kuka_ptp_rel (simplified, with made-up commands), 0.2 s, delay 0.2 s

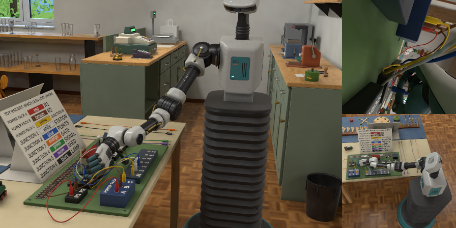R joints 45 21 43 17 -16 -74, 708 -524 812, 52 -73 -44, 82 57 1, 0, tips 16 36 106, 19 57 108, 6 46 63, -11 43 56, -22 42 51. Torso joints 294. Base. Camera 1975 26 1416, -95 -17 -26, -19 98 2

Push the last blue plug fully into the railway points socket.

PTP_REL {A1 0.62, A2 -0.10, A3 -1.69, A4 1.40, A5 1.00, A6 -1.67}
GRIP(0.5)
